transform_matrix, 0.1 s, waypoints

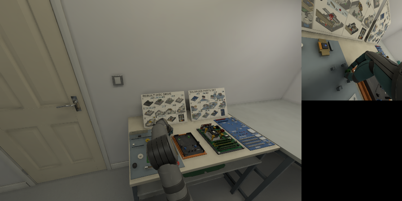R 574 -104 18, 0 0 -100, 52 -85 0, 3, tips 13 27 104, 13 49 105, 6 37 60. Base. Camera 30 142 629, 87 -16 -46, -18 -98 0
matrix: 0.853 0.521 0.003 0.574 0.521 -0.853 -0.002 -0.104 0.002 0.003 -1.000 0.018; gripper: 0.003; thumb: 0.013 0.027 0.104; index: 0.013 0.049 0.105; middle: 0.006 0.037 0.060
base: 0.000 0.000 0.000

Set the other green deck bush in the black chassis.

matrix: 0.846 0.533 0.002 0.574 0.533 -0.846 0.000 -0.105 0.001 0.001 -1.000 0.025; gripper: 0.000; thumb: 0.014 0.033 0.102; index: 0.014 0.043 0.103; middle: 0.006 0.037 0.057
base: 0.000 -0.001 0.000
